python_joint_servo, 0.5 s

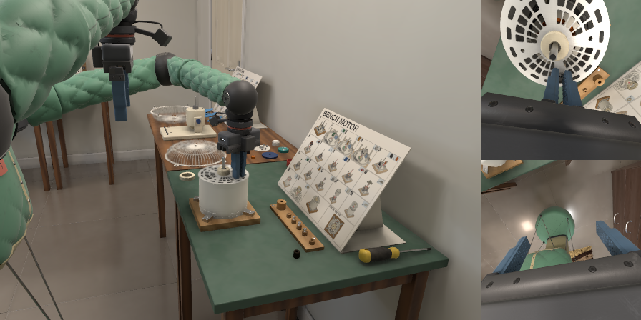R joints 127 54 -87 132 -51 99 -98, 454 -184 368, 0 0 -100, 0 -100 0, 110. L joints 101 29 -95 104 100 -88 -167, 729 -6 138, 0 0 -100, 89 46 0, 8. Torso joints 517. Camera 511 -947 540, 21 91 -35, 98 -22 3
right.servo_j([2.220, 0.949, -1.510, 2.307, -0.895, 1.736, -1.714])
right.gripper.move(0.110)
left.servo_j([1.771, 0.499, -1.653, 1.816, 1.738, -1.537, -2.922])
left.gripper.move(0.008)
torso.move(0.517)

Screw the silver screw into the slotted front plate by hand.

right.servo_j([2.220, 0.950, -1.510, 2.307, -0.895, 1.736, -1.715])
left.servo_j([1.773, 0.498, -1.654, 1.815, 1.740, -1.539, -2.913])
left.gripper.move(0.023)
